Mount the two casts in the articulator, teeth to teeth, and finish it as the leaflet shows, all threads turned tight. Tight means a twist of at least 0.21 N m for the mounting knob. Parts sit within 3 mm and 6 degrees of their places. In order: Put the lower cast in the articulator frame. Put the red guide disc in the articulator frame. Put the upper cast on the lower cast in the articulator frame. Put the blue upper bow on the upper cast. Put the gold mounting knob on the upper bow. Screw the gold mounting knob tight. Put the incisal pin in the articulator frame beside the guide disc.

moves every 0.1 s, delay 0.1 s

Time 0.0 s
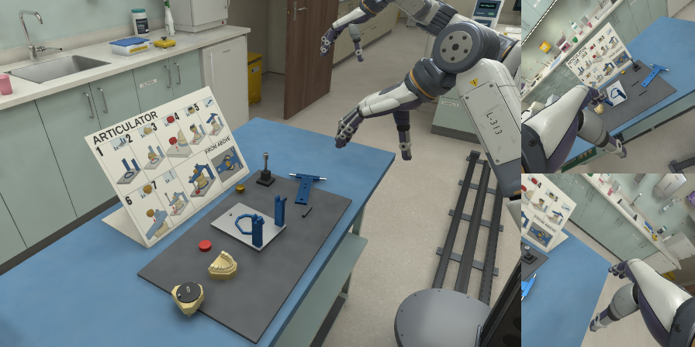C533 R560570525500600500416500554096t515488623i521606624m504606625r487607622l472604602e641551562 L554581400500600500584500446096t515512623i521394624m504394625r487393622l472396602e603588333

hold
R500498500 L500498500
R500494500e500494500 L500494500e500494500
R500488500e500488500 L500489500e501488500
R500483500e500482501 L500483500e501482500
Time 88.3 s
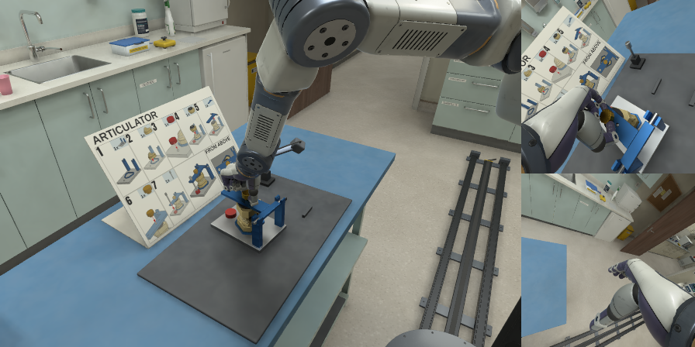C533 R596523534500600500461500592096t515488623i521606624m504606625r487607622l472604602e684504518 L491632427500600500544500410011t518472606i518436607m506455563r490458556l478459551e517516362

L500500500500508500500
L500500500500508500500
L499500500500508500500
L500500500500508500500
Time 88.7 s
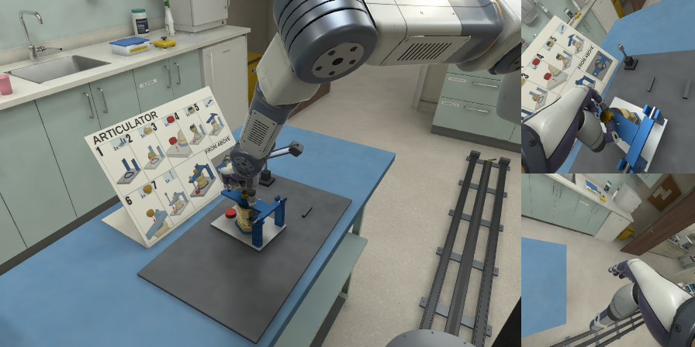C533 R596523534500600500461500592096t515488623i521606624m504606625r487607622l472604602e684504518 L491632427500600500533500406011t518472606i518436607m506455563r490458556l478459551e518520357

L500500500500509500500
L500501500500512500500
L500501501500521500500
L500500501500529500500
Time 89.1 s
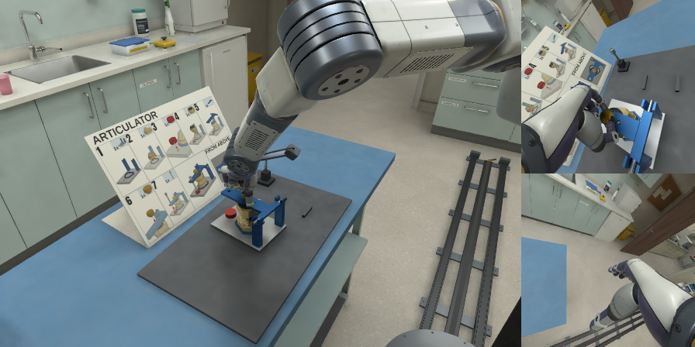C533 R596523534500600500461500592096t515488623i521606624m504606625r487607622l472604602e684504518 L491632427500600500517500401011t518472606i518436607m506455563r490458556l478459551e520524354

L500500501500532500500
L501501502500540500500
L501501502500550500500t499489495r500499499l500499500
L501500502500556500500
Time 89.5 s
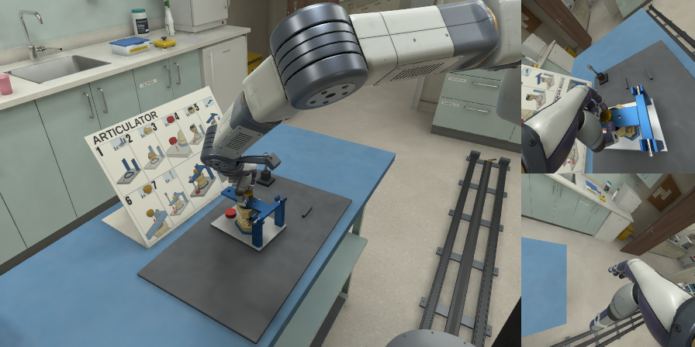C533 R596523534500600500461500592096t515488623i521606624m504606625r487607622l472604602e684504518 L491632427500600500465500406011t518472606i518436607m506455563r490458556l478459551e518529358

L501500501500558500500
L502501501500558500500
L502501500499558500500
L502500500499559500500e493509542
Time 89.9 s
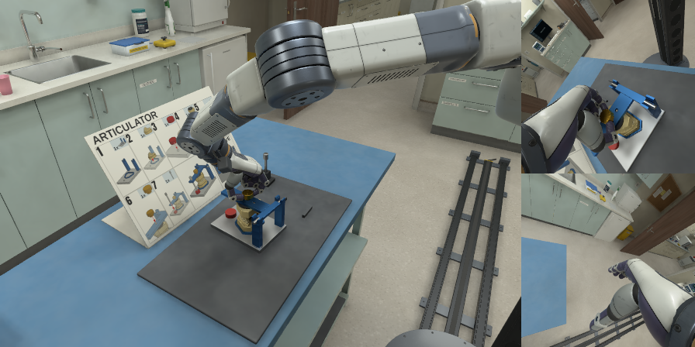C533 R596523534500600500461500592096t515488623i521606624m504606625r487607622l472604602e684504518 L492632428500600501407500464011t518472606i518436607m506455563r490457556l478458551e512535373

L502501500499558500500
L501501500499554501500
L501500499499549501500
L501500499499534501500
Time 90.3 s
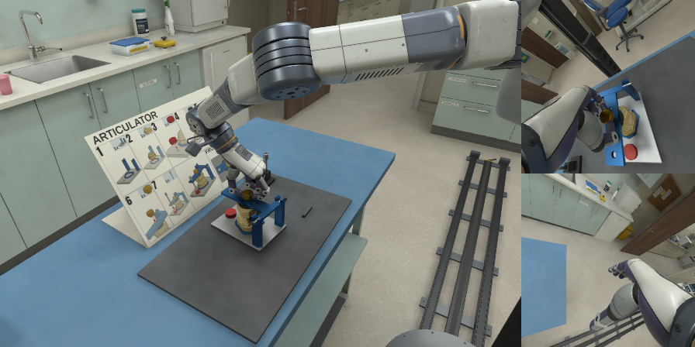C533 R596523534500600500461500592096t515488623i521606624m504606625r487607622l472604602e684504518 L492632427500600501409500542011t518472606i518436608m506455563r490457556l478458551e510538388

L501500500499515500500
hold
hold
L500500499500499501500t499490496i502512495
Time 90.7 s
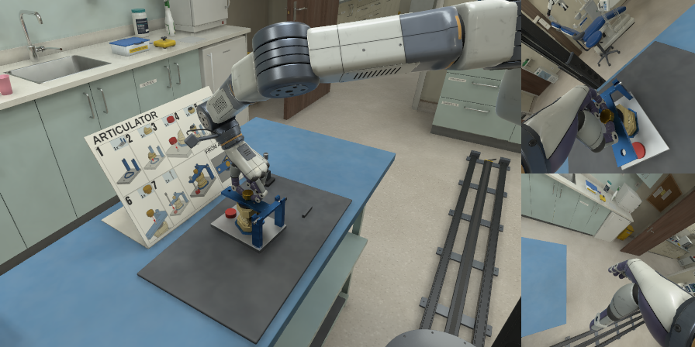C533 R596523534500600500461500592096t515488623i521606624m504606625r487607622l472604602e684504518 L492632427500600500421500561011t518472606i518436608m506455563r490457556l478458551e510538391

L500500499500497501500t500496498i501506498
L500500500500489500500t500501500i500499500
L500501500500478500500t500503500i500498500
L500501500500462500500t500505500i500496500
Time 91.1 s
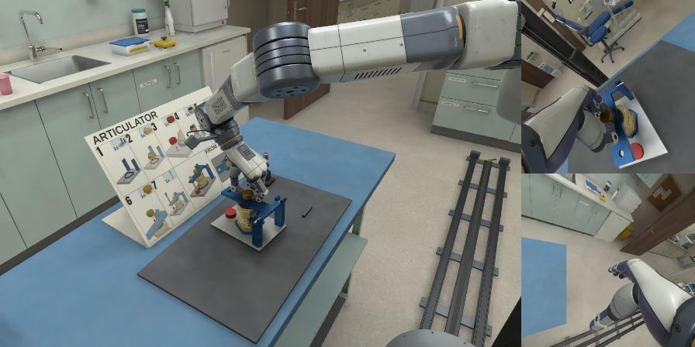C533 R596523534500600500461500592096t515488623i521606624m504606625r487607622l472604602e684504518 L492632427500600500414500551013t517473607i517434608m506455563r490457556l478458551e510538390

L499501501500449500500t499506500i499495500m500501504r500501502l500501501
L498500500500442500500m500501507r500502506l501502505
L498499500501441500500t500501500m500502507r500501505l500502503
L498499499501441501500m500500506r500501503l501502505
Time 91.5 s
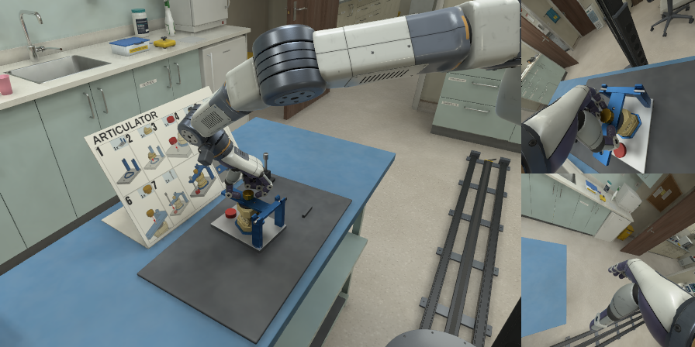C533 R596523534500600500461500592096t515488623i521606624m504606625r487607622l472604602e684504518 L492632428500600499402500481021t516479607i517429608m506457568r490459559l478459554e511538382

L498499499501441501500m500500504r500500502l500500503
L499499499501441500500t500499500m500499503r500500502
L499499499501441500500r500500502l501500502
Re501500500 L499500499501442500500m500500501r500500502l501500502e515484465
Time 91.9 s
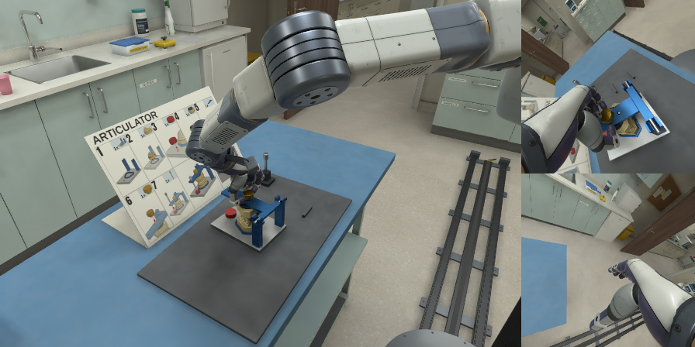C533 R596523534500600500461500592096t515488623i521606624m504606625r487607622l472604602e684504518 L491632427500600499449499414020t517478607i517429608m506457573r490459562l478460557e515532365

L500500499500445500500r500500502
L501499500501461501500r500500502l500500501
L501499500501479501500l500501501
L500499501501489501500r500501501
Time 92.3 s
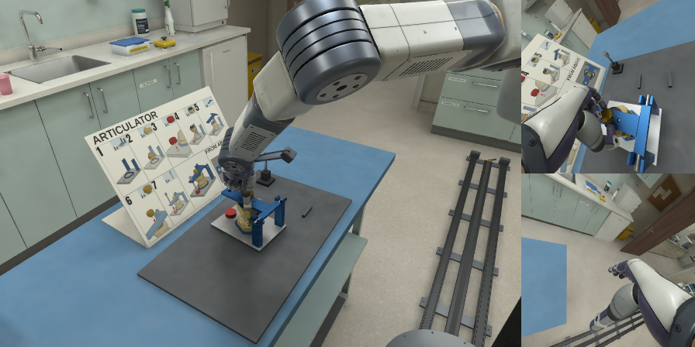C533 R597523534500600500461500592096t515488623i521606624m504606625r487607622l472604602e684504518 L491632427500600499513499401019t517477607i517429608m506457574r490459565l479460559e519525354

L500500501500492500500r500501501
L500500500500493500500
L500500499500493500500
L500500499500493500500
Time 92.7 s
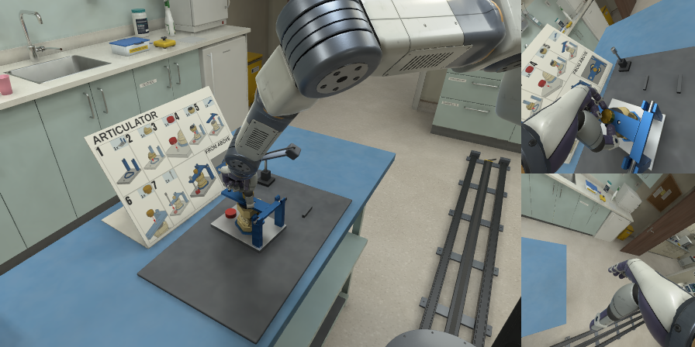C533 R596523534500600500461500592096t515488623i521606624m504606625r487607622l472604602e684504518 L491632427500600500524500403019t517477607i517429608m506457574r490460566l478461560e519523354

L500500499500493500500
L500500500500493500500
L499500500500492500500
L500500500500492500500
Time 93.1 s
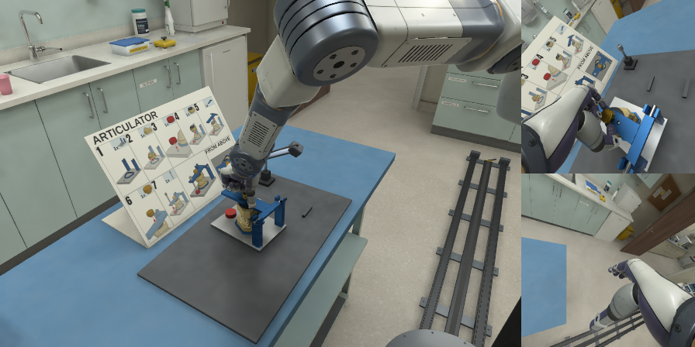C533 R596523534500600500461500592096t515488623i521606624m504606625r487607622l472604602e684504518 L491632427501600500535500406019t517477607i517429608m506457574r490460566l478461560e519520357

L501500500500493500500e495488515
L501500500500493500500
L501501500500493500500
L500500500500492500500
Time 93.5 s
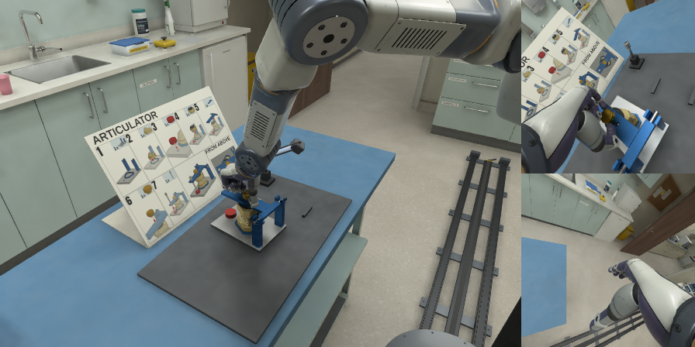C533 R596523534500600500461500592096t515488623i521606624m504606625r487607622l472604602e684504518 L491632427501600500545500411019t517477607i517429608m506457574r490460566l478461560e517515363

L500500499500489500500
L500500499500481500500
L500501500500472500500
L500500499499468500500
